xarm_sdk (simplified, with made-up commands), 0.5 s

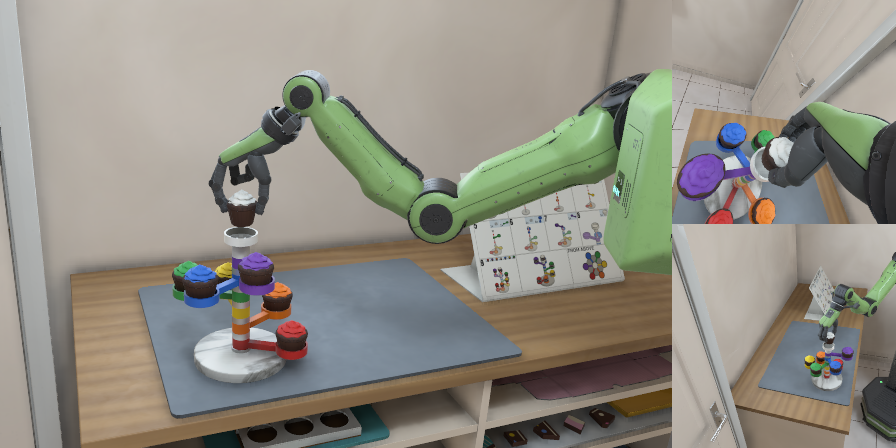R 689 -178 307, 0 0 -100, 100 -6 0, 44, tips 16 15 125, 23 74 126, 6 75 125, -10 42 59. Base. Camera 390 887 671, 12 -93 -34, -99 -14 5
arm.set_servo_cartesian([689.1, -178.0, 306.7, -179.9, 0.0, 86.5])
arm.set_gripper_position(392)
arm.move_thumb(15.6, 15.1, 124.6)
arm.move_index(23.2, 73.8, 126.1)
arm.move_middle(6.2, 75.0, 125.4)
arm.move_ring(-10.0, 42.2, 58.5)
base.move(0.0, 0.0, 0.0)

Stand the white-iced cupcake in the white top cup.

arm.set_servo_cartesian([689.7, -176.7, 290.7, -180.0, 0.0, 86.4])
arm.set_gripper_position(261)
arm.move_thumb(16.0, 20.5, 124.3)
arm.move_index(22.9, 70.6, 125.7)
arm.move_middle(6.1, 72.9, 125.0)
arm.move_ring(-10.0, 42.2, 58.4)
